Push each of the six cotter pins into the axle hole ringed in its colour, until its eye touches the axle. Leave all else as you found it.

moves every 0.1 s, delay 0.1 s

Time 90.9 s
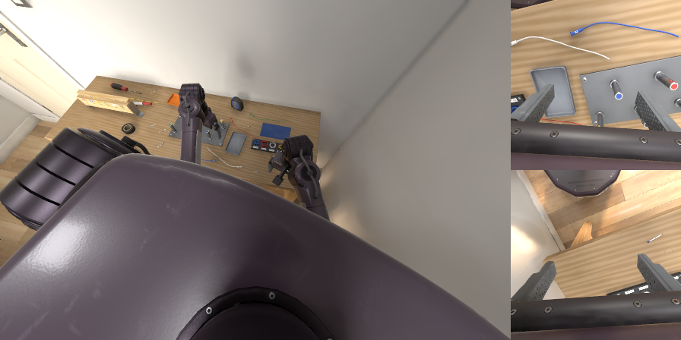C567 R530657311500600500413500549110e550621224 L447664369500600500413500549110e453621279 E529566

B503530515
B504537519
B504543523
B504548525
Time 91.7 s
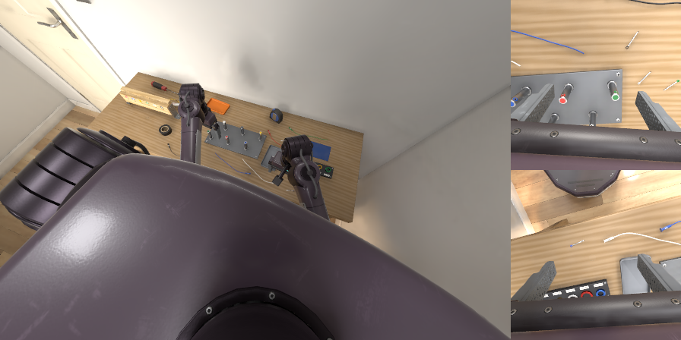C567 R530657310500600500413500549110e553621221 L447664369500600500413500549110e457621278 E529566

B504555528
B504552527
B504548526
B504543523
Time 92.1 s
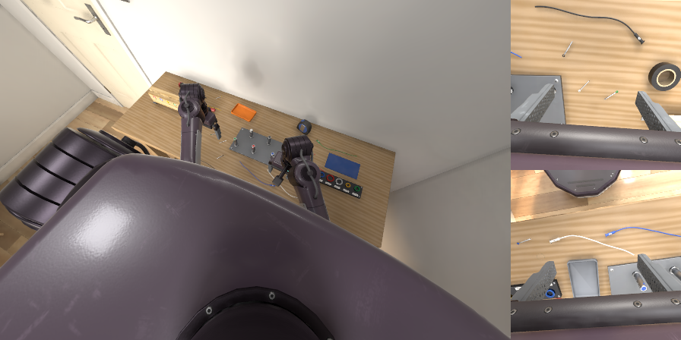C567 R530657310500600500413500549110e553621221 L448664368500600500413500549110e457621277 E529566

B504538519
B503531516
B502522512
B502514508
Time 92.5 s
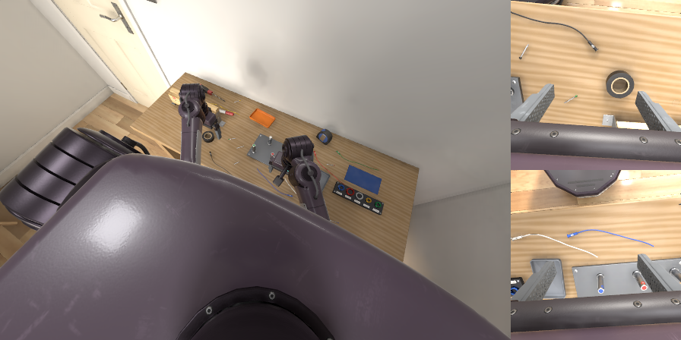C567 R531657310500600500413500549110e552621222 L448664368500600500413500549110e456621277 E529566

B501506503
B504505500
B511512499
B519522500
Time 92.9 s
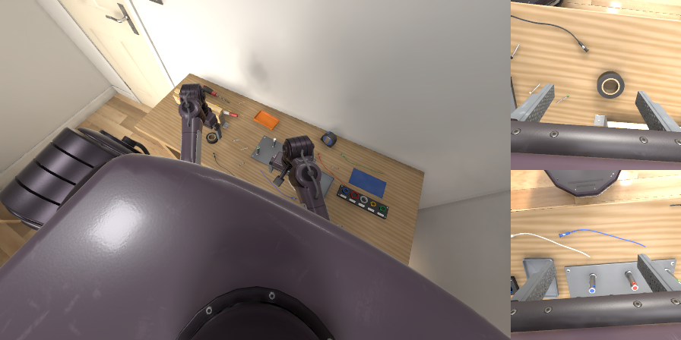C566 R530657311500600500413500549110e550621224 L448663369500600500413500549110e454621279 E529566

B527530500
B533537500
B538543500
B540545500
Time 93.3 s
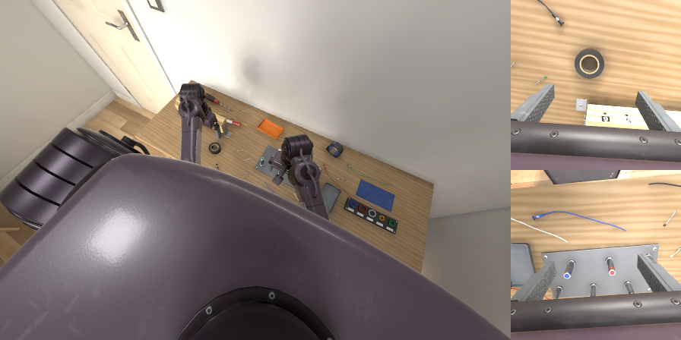C567 R530657311500600500413500549110e551621222 L448664369500600500413500549110e455621277 E529566

B541546499
B540545499
B537542500
B533537500
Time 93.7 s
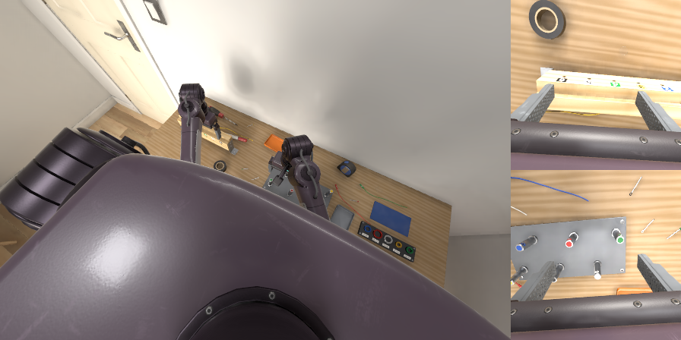C567 R530657310500600500413500549110e552621220 L448664368500600500413500549110e455621275 E529566

B527530500
B521523500
B513514500
hold
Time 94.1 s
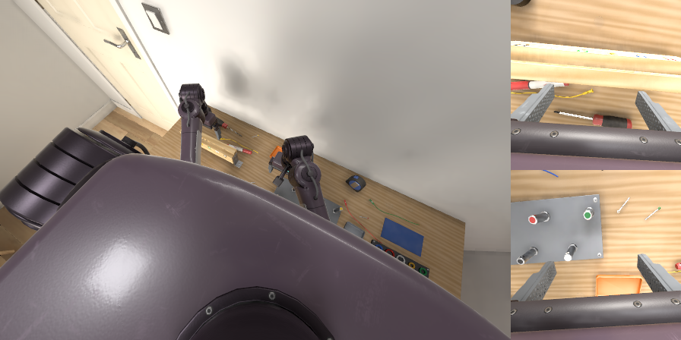C567 R530657309500600500413500549110e551621221 L448664367500600500413500549110e455621276 E529566

hold
hold
hold
hold
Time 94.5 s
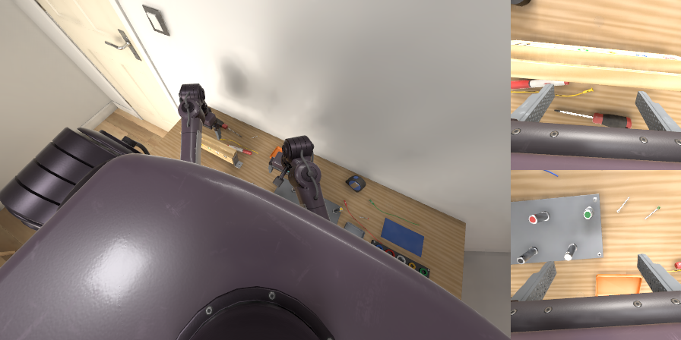C567 R530657310500600500413500549110e550621224 L448663369500600500413500549110e454621279 E529566

hold
hold
hold
hold
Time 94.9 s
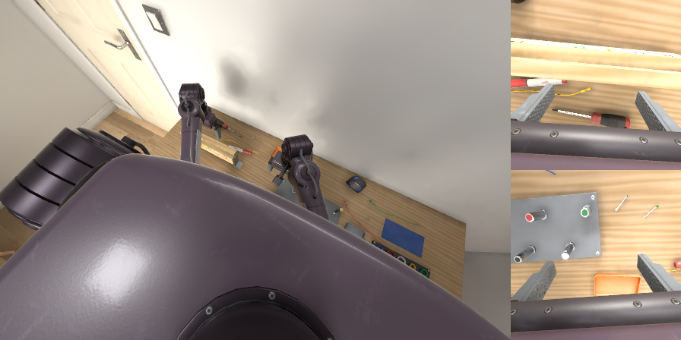C567 R530657310500600500413500549110e551621223 L448664368500600500413500549110e454621278 E529566

hold
E497499
E479493
E449484
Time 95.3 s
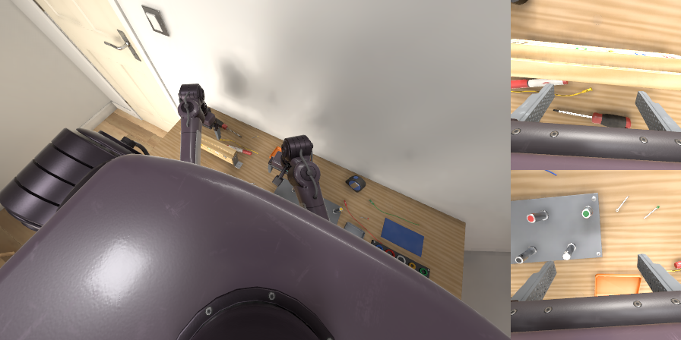C566 R529657310500600500412500548110e550621224 L447664368500600500412500548110e453621278 E528566

E421475
E406471
E412473
E438481
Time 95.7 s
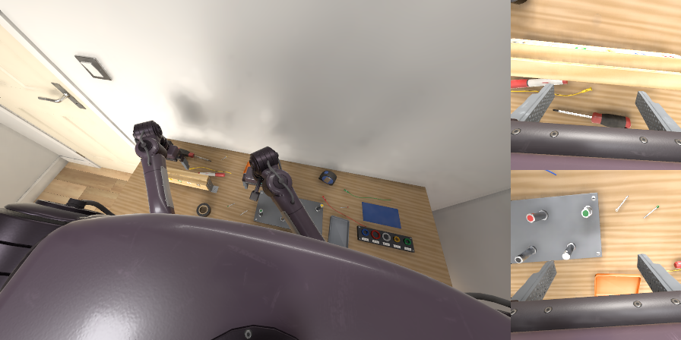C561 R503659314500600500401500517110e551623239 L406666341500600500401500517110e442623259 E509560

hold
hold
hold
hold
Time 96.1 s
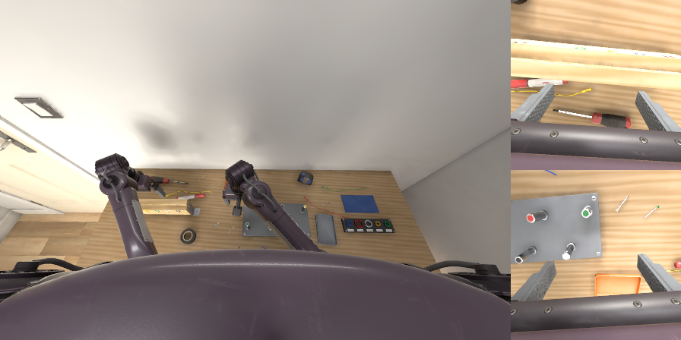C558 R490660312500600500400500501110e550624246 L390666324500600500400500501110e439624248 E500557

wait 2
R509501495504499500500
R518502491508499500500
R531504485513498500500
R541506481518497501500
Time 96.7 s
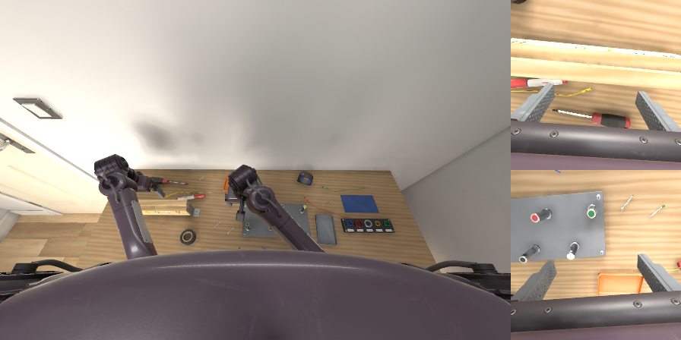C558 R494660310500600506400500499110e556624243 L390667323500600500400500500110e439624248 E500557

R540505480517496501500
R530503484513497501500
R522503489510498501500
R519503490509498500500
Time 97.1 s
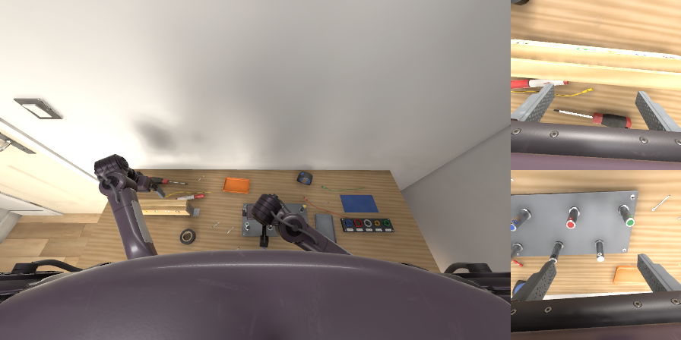C558 R509662303498595530400500495110e586619239 L390666324500600500400500500110e438624249 E500557

R519502489510497500500
R519502489509498501500
R518502490507499501500
R513501491506498501500
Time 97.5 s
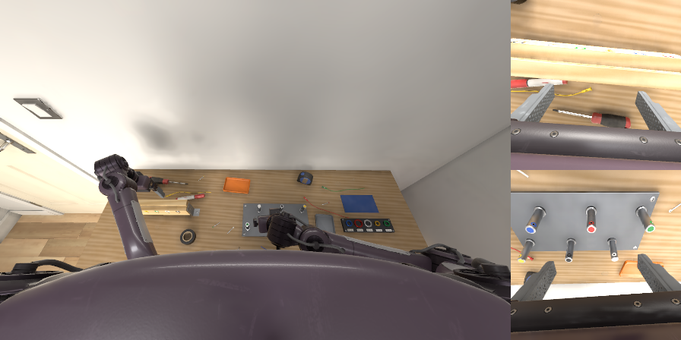C558 R518663299496590543400500492110e607604253 L390666324500600500400500500110e438624248 E500557

R511502492504499501500
R507502495502500500500
R503501496
hold
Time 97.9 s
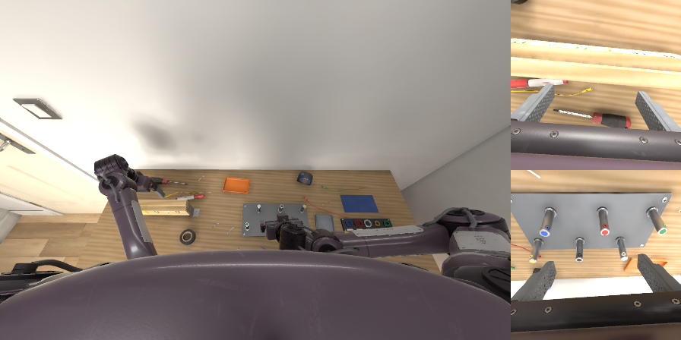C558 R523664297495587550400500491110e612591268 L390666324500600500400500500110e438624248 E500557

hold
hold
hold
R500500497
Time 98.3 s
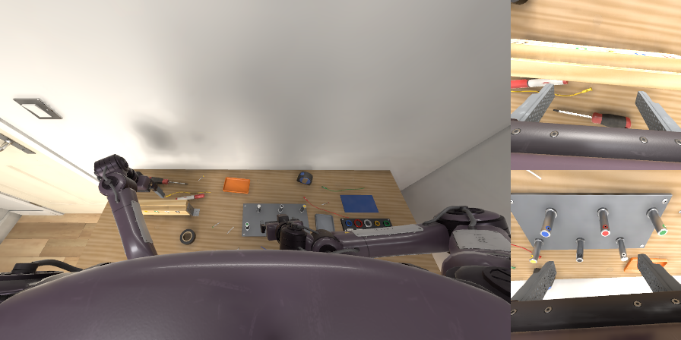C558 R523664296495587549400500491110e612591268 L390666324500600500400500500110e438624248 E500557

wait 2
L500499499
hold
R500499498500500500460
R495501499498502500460
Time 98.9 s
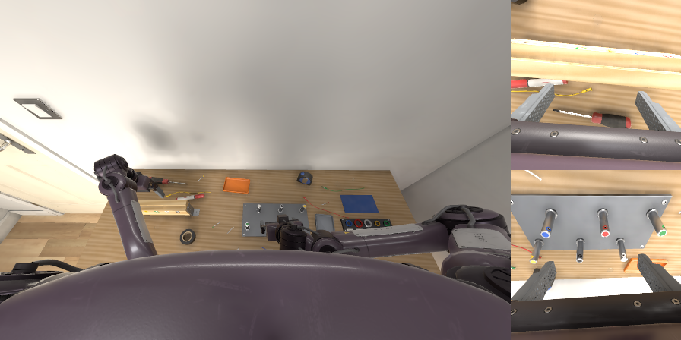C558 R523664296495587549400500490110e611591269 L390666324500600500400500500110e438624248 E500557

R487503500496507500460
R477506500493513500500
R467507502489519501460
R463509502487522501460
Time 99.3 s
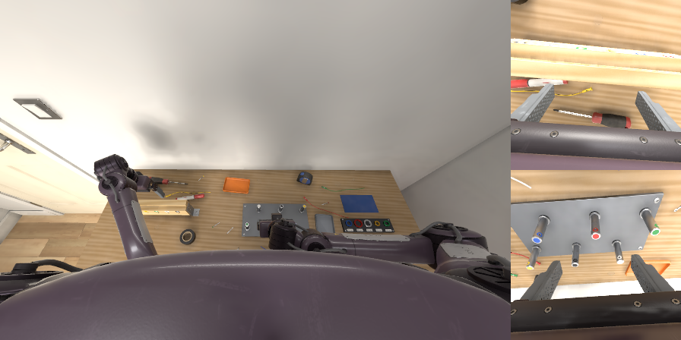C558 R516665297500590544400499501086e604603260 L389666324500600500400500500110e438624248 E500557

R458511502485524503460
R448515504483529506462
R443521504483531507500
R445532504486528508500
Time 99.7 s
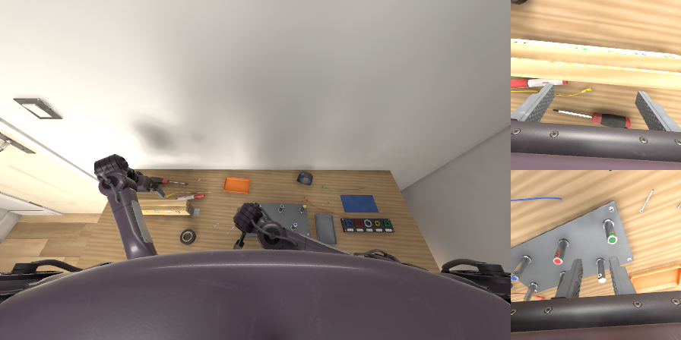C558 R497671298507598519408499540028e574622248 L390666324500600500400500500110e438624248 E500557

R455537503489523508500
R476528500495513506500
R493515500500504503500
R501506501
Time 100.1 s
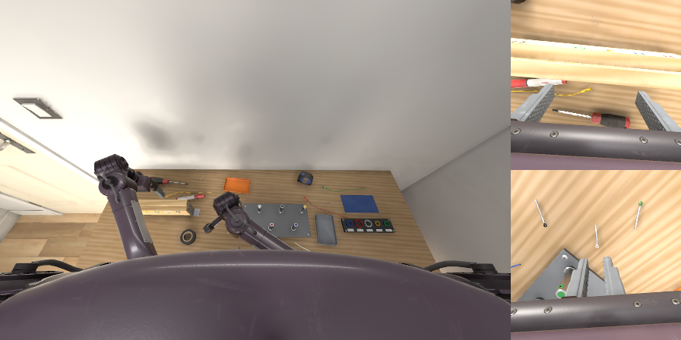C558 R479685299501600499427501568019e548624243 L390667324500600500400500500110e439624248 E500557

R501501501501500501500
hold
hold
hold
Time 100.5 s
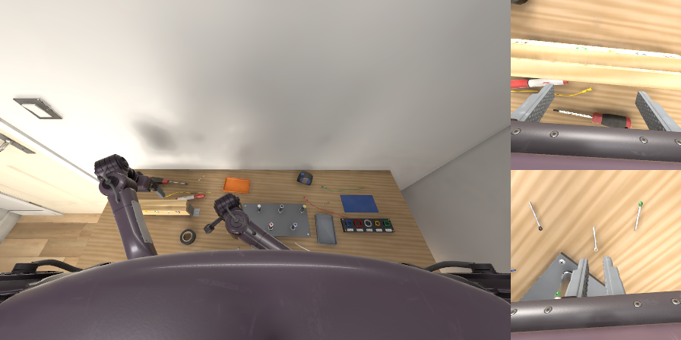C558 R478687300500600500427500569019e547624243 L390666324500600500400500500110e438624248 E500557

hold
R502498500
hold
hold
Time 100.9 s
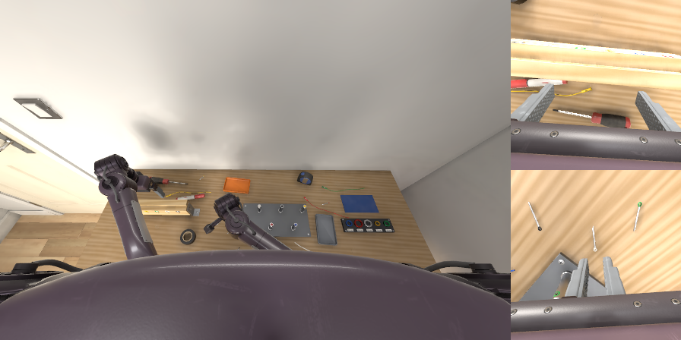C558 R478687300500600500427500568019e547624243 L390666324500600500400500500110e439624248 E500557

hold
R501503499
R502507499500499500500
R502515499
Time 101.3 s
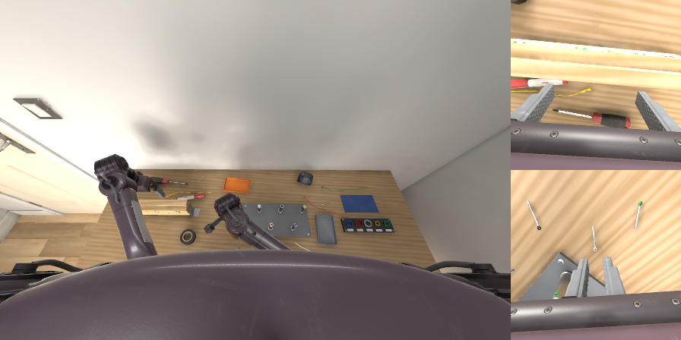C558 R479688300500600500427500568019e547624243 L390666324500600500400500500110e439624248 E500557

R501520499
R501516499
R501510499
R500506499
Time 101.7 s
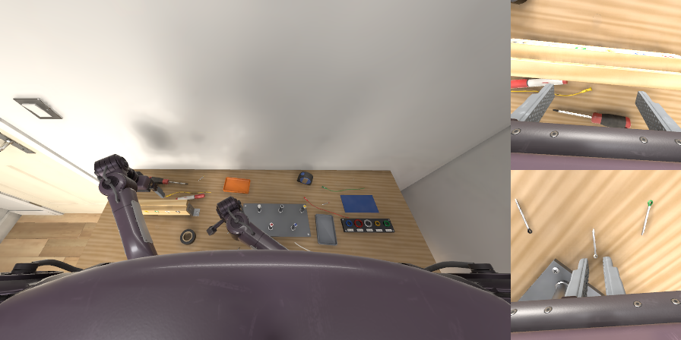C558 R479695300500600500427500568019e545623242 L390666324500600500400500500110e439624248 E500557

R501503499
hold
R501501499500500500481
hold
hold
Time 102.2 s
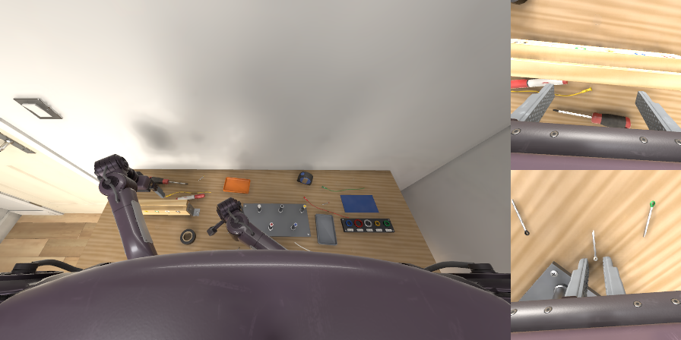C558 R479696300500600500426500568019e545623242 L390666324500600500400500500110e439624248 E500557

hold
hold
hold
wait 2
R501495499
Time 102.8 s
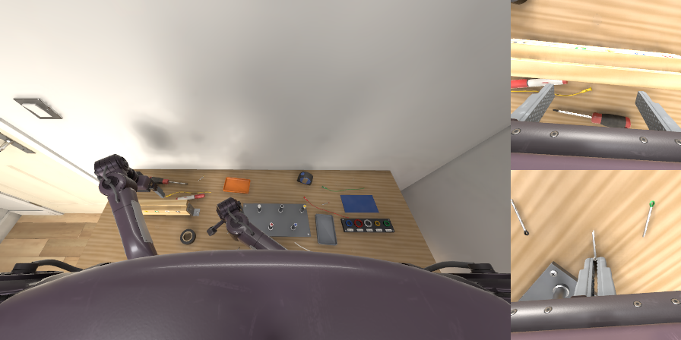C558 R479696300500600500426500568004e545623242 L390666324500600500400500500110e439624248 E500557

R502487499
R502471499500501500500
R503458499500504500500
R509456500500515500500
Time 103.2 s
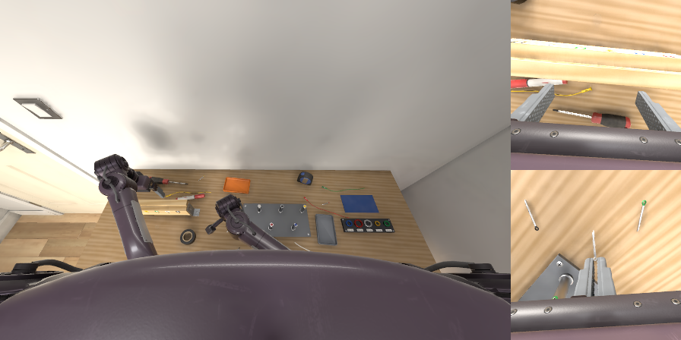C558 R479687300500600500428500569004e547624242 L390666324500600500400500500110e439624248 E500557

R515463500500528500500
R519477500500537500500
R521490500499542499500
R522497500499543499500
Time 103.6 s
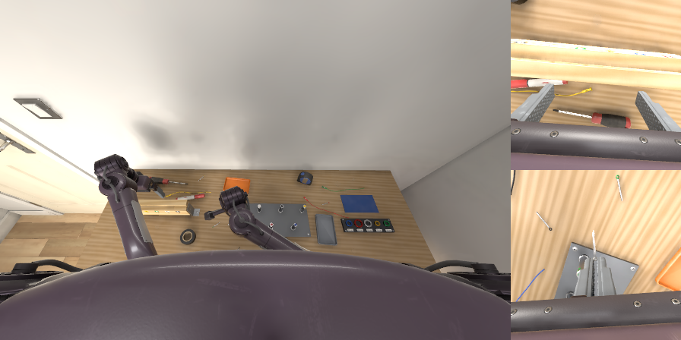C558 R486674300499600500465500594004e553624245 L390666324500600500400500500110e439624248 E500557

R522498500500543500500
R523499499500543500500
R523500500500543499500
R523500500500543499500
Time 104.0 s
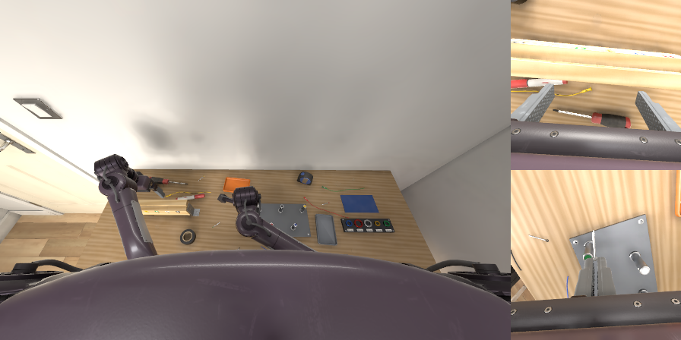C558 R495674300499600500531501595004e559624246 L390666324500600500400500500110e439624248 E500557

R522500500500543500500e512499502
R522504500500543500500e509500498
R522509500500542499500e505500495
R519516500500536499500e496502486
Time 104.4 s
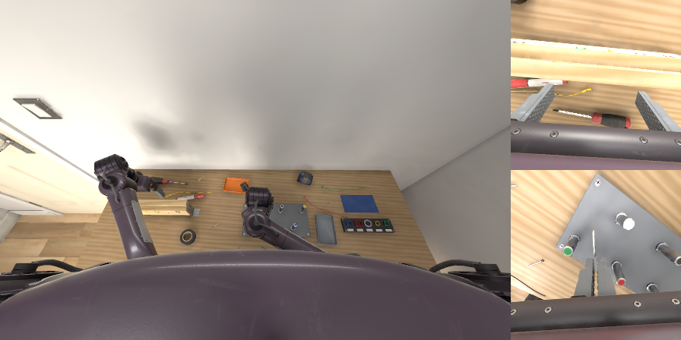C558 R505675301499600500584501555004e565624246 L390666324500600500400500500110e438624248 E500557

R514519500500527500500e487503480
R507513501500515500500
R502505502501505500500
R501501503
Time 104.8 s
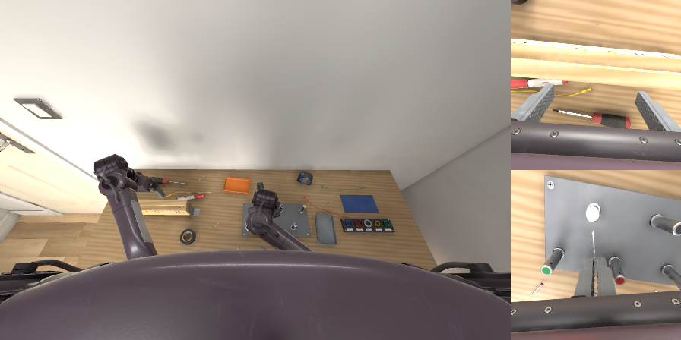C558 R509682302500600500597500523004e561625240 L390666324500600500400500500110e439624248 E500557

R501500502500500500500
hold
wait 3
R500499500
R499499502
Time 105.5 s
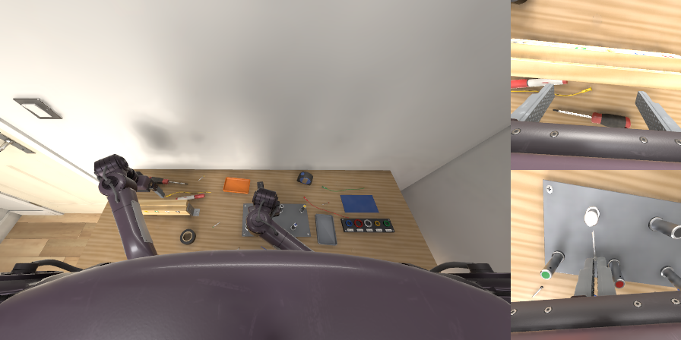C558 R509682303500600500597500523004e560625240 L390666324500600500400500500110e438624248 E500557

R500499503
R500499502
R500499502
R500499502
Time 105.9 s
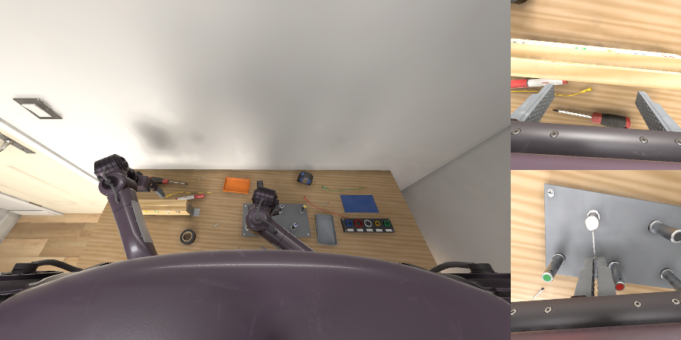C558 R509682304500600500597500523004e560625241 L390666324500600500400500500110e439624248 E500557

hold
hold
hold
R501500502
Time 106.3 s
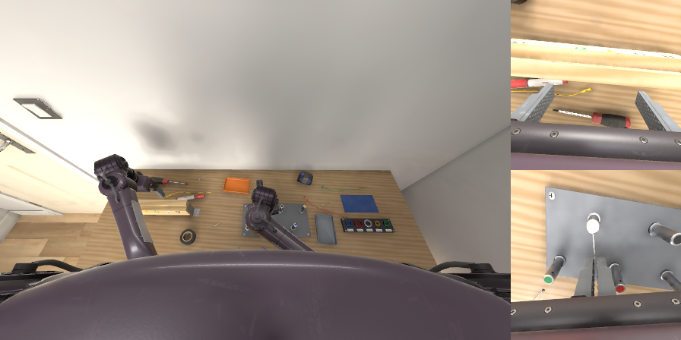C558 R509682304500600500597500523004e559625241 L390666324500600500400500500110e439624248 E500557

R500500505
R499500508
R499500509
R499500509
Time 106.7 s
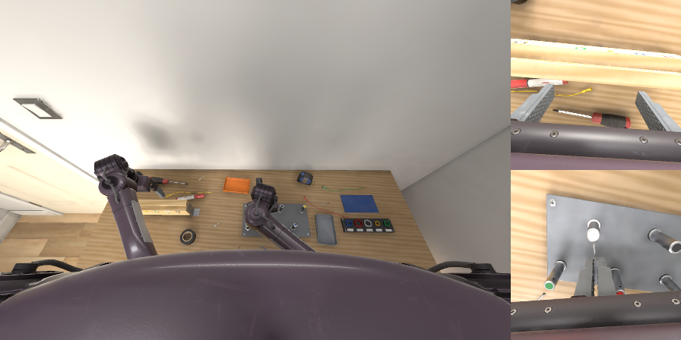C558 R508682307500600499597500523004e557625242 L390666324500600500400500500110e439624248 E500557

R498500512
R499500511
R499499510
R499500509
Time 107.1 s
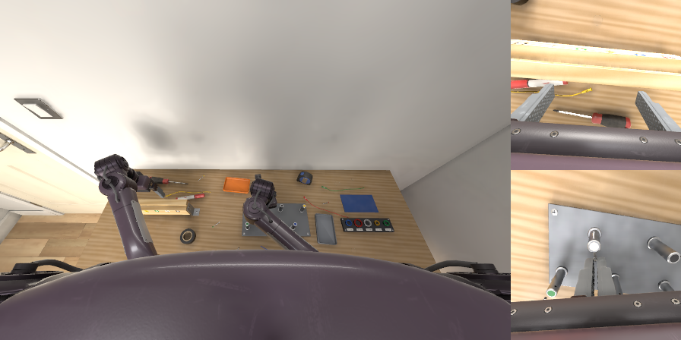C558 R507682311500600499597501523004e554624246 L390666324500600500400500500110e438624249 E500557

R500500506
hold
hold
hold
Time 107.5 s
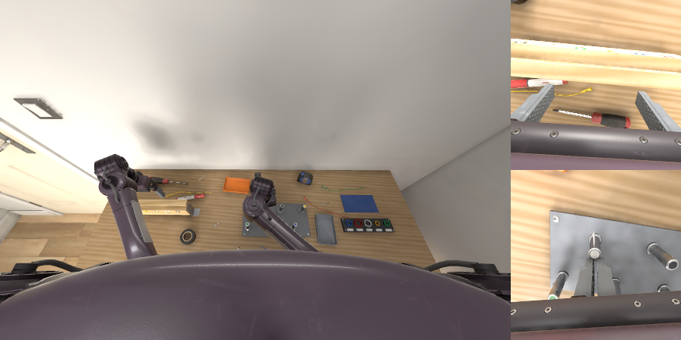C558 R507682313500600499597500523004e553624246 L390666324500600500400500500110e438624249 E500557

hold
R501499500
R501500500501500500515
hold
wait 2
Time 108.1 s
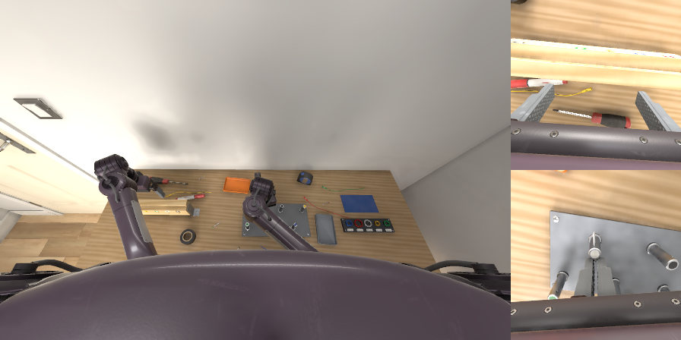C558 R507682313500600499597500523004e553624246 L390666324500600500400500500110e438624248 E500557

hold
R501499498
hold
R502499496
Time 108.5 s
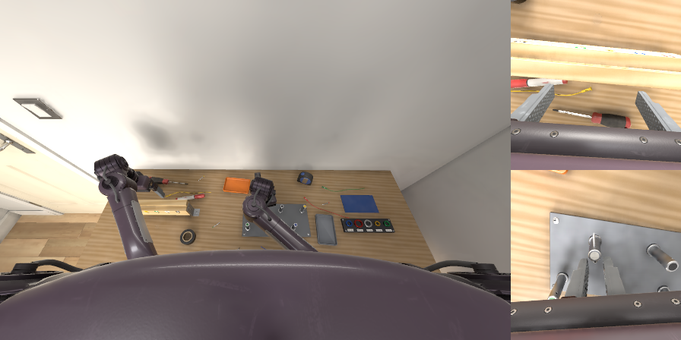C558 R507682313500600500597500523019e553624245 L390666324500600500400500500110e439624248 E500557

R502497495500498500500
R501488495500490500500
R501480496500480500500
R502482498500469500500
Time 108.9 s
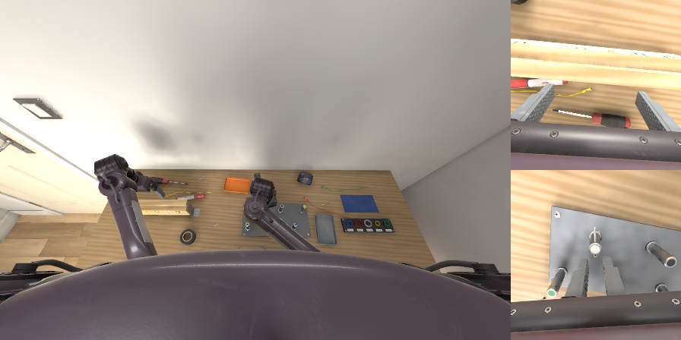C558 R507680311500600500596500530019e556624246 L390666324500600500400500500110e439624248 E500557

R502487499500460500500
R501493499500455500500
R500498498500455500500
R500500498500455501500
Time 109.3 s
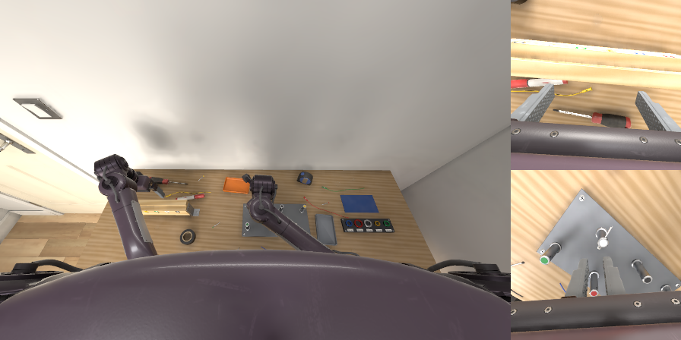C558 R507674311500600500564500577019e562624247 L390666324500600500400500500110e438624248 E500557

R501499500500455501500
R501499499500456500500
R501499499500460500500
R501500499500471500500
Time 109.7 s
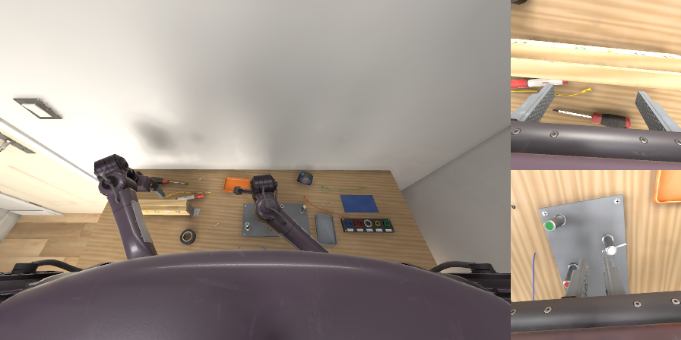C558 R507674311500600500499500600019e562624242 L390666324500600500400500500110e439624248 E500557

R501500499500483501500
R501499499500493501500
R502499499
R511500501
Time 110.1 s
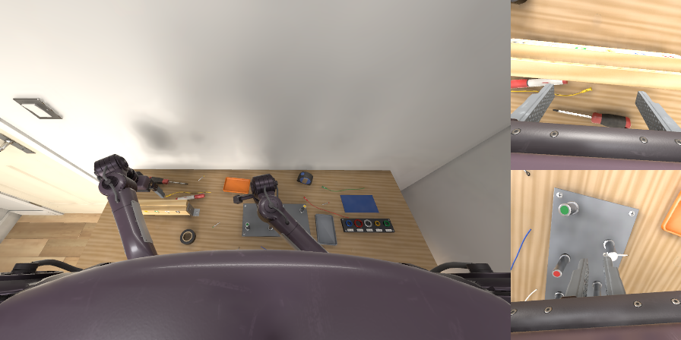C558 R507674311500600500469500595019e561625240 L390666324500600500400500500110e438624248 E500557

R523500504
R540500507
R556499510
R564500512
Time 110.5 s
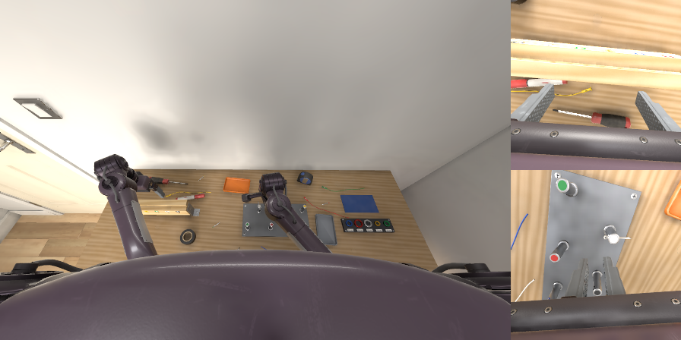C558 R518674313499600500469500595019e563625237 L390666324500600500400500500110e439624248 E500557

R564500512
R564500512
R564500513500500499500
R564500513
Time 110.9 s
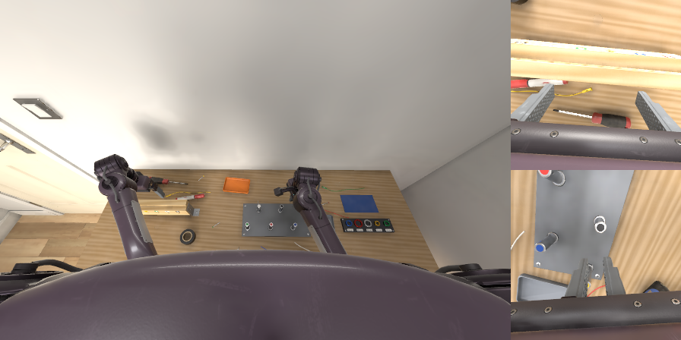C558 R546674319499600500469500595019e563624231 L390666324500600500400500500110e438624248 E500557

R565500513
R564503512
R563508512
R554520511
